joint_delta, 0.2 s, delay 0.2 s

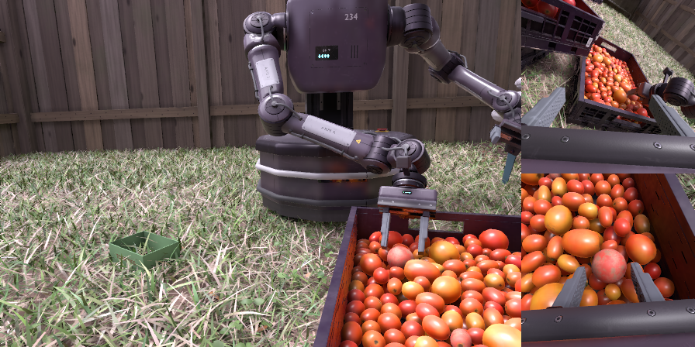R joints 35 -5 -84 59 28 -78 -104, 520 73 81, 60 -26 -76, -39 -92 1, 57. L joints -67 37 38 109 -23 40 -122, 330 405 241, 85 -48 -22, -36 -83 43, 110. Torso joints 81. Camera 1195 -154 366, -98 -8 -19, -7 100 -4

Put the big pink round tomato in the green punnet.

R494485521441478551511501
